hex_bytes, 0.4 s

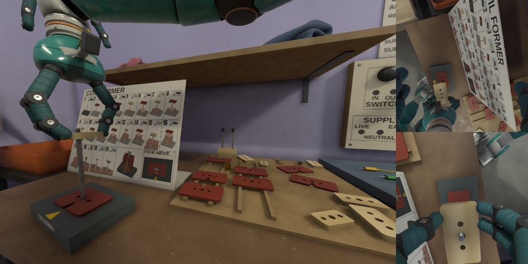R -199 17 226, 13 99 -11, -49 -4 -87, 40, tips 0 -32 145, 12 25 147, -12 26 146. L -319 -218 361, 4 99 14, 59 -14 79, 126, tips 0 75 145, 12 -74 147, -12 -74 147. Base. Head -3 6. Camera 183, 0 10 100, 100 0 0

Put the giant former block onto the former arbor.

7DF7FF9097EF78F7FECCA800800800800800800800800800800800800800800800000800800800800800800800800800800800800800800
